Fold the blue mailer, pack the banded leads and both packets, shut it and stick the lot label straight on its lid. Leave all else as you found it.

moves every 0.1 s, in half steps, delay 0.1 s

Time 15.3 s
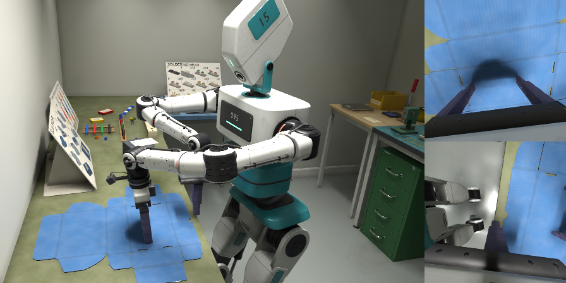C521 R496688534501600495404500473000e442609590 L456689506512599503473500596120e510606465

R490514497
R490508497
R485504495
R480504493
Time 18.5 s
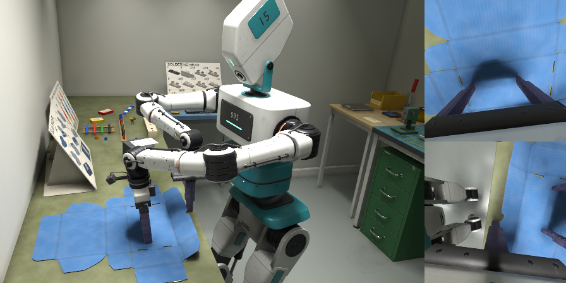C521 R489683532502600495404501472000e441606593 L456689506511599503472500596119e510606465

R436478496483502496500e486484571
R435488494479502496500e488494581
R437494489476502495500e494512576
R443502487476502495500
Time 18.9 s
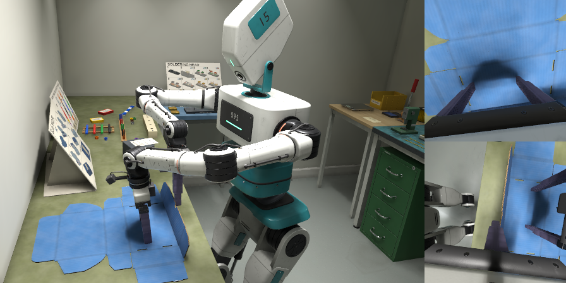C521 R478677530506598481404501472000e439603606 L456689506511599503472500596119e510606465

R443506487476502495500
R445512492476502495500
R446516496479502496500
R454520497488502498500
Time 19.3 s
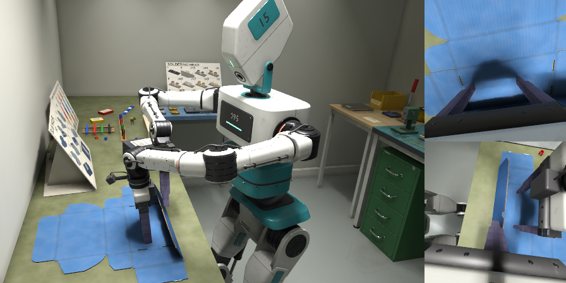C521 R468678527512592463404501472000e439609623 L456689506511599503472500596119e510606465

R462522496496502500500
R472528496
R475534497
R478540498
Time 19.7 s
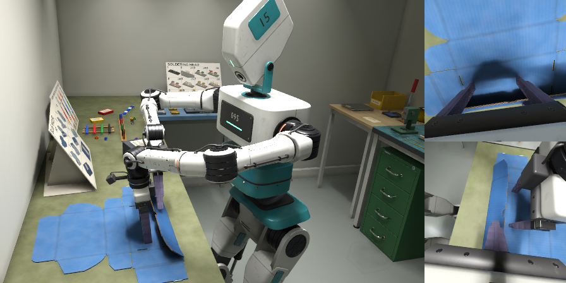C521 R464681527513590459404501472000e440612628 L456689506511599503472500596119e510606465

R478542500
R481540501
R481538501
hold
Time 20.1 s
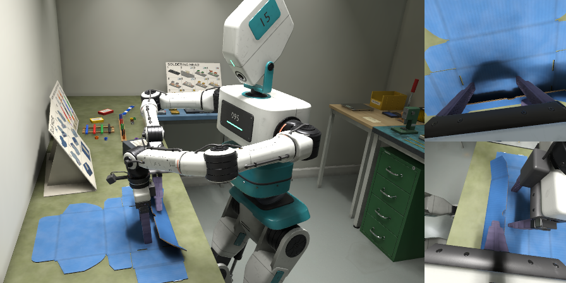C521 R463683527513590458404501472000e440613628 L456690506510599503472500596119e510606465

R483536501
hold
hold
hold
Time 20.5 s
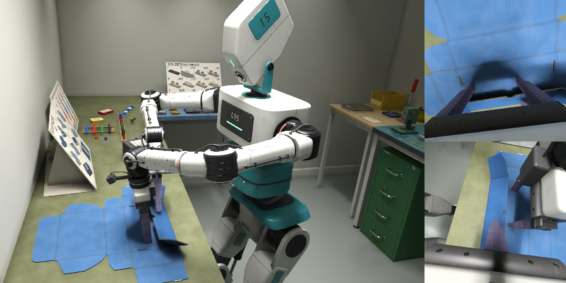C521 R463683527513590458404501472000e440613628 L456690506510599503472500596119e510606465

hold
hold
hold
R490524502
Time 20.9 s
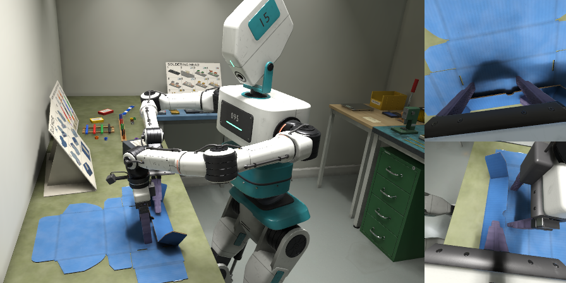C521 R462685526513590458404500472000e440614628 L456689506511599503472500596119e510606465

hold
hold
hold
hold
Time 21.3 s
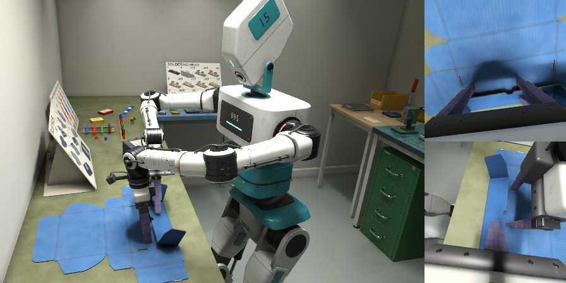C521 R462685526512590458404500472000e440614628 L456689506511599503472500596119e510606465

hold
hold
R493518503
R494500502
R500478504e497478499
